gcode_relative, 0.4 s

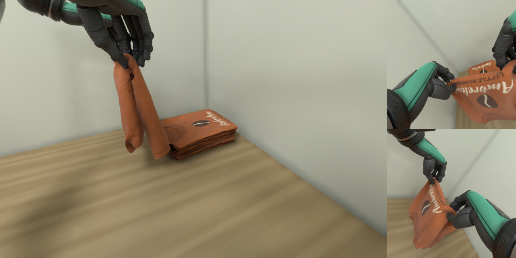R 564 186 281, 32 6 -94, 94 -17 31, 1, tips 17 44 121, 21 62 125, 4 59 125, -13 54 122, -28 56 109. L 685 266 283, 16 -28 -95, -72 62 -31, 2, tips 17 -44 122, 22 -62 126, 4 -60 126, -12 -54 122, -27 -56 109. Base. Head 8 8. Camera 270 13 306, 85 14 -51, 13 -99 -5

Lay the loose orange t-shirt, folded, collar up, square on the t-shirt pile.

T1 G91 G1 X-1.9 Y3.6 Z-10.0 A0.0 B0.0 C0.0 S0.0
T2 G91 G1 X-2.5 Y2.7 Z-10.1 A0.0 B0.5 C0.0 S0.0
